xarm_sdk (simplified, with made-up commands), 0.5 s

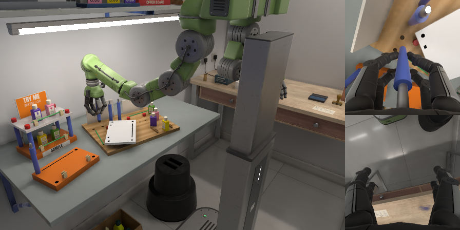R 10 -592 126, 0 0 -100, 97 -24 0, 126, tips 18 -74 147, 18 74 147, -18 74 147, -18 -74 147. L 593 305 121, 1 0 -100, -96 -30 -1, 12, tips 19 14 146, 18 -14 146, -18 -5 143, -18 5 143. Base. Camera -438 958 677, 57 -70 -44, -77 -64 2
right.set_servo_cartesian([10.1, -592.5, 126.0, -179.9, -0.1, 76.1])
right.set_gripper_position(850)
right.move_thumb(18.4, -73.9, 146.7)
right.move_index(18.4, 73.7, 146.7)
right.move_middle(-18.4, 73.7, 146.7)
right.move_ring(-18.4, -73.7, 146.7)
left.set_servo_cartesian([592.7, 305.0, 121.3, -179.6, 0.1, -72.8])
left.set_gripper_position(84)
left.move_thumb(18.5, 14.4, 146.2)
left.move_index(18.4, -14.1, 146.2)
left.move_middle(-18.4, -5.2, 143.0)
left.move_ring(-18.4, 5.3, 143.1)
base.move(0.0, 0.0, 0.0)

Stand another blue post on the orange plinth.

right.set_servo_cartesian([9.8, -591.7, 126.5, -179.9, 0.0, 76.1])
right.move_middle(-18.4, 73.6, 146.7)
right.move_ring(-18.4, -73.6, 146.7)
left.set_servo_cartesian([536.4, 428.9, 149.6, -180.2, 0.4, -76.5])
left.set_gripper_position(1)
left.move_thumb(18.5, -3.7, 138.1)
left.move_index(18.4, 12.9, 132.2)
left.move_middle(-18.4, 11.9, 133.9)
left.move_ring(-18.4, -11.8, 134.0)
base.move(0.1, -0.1, 0.0)
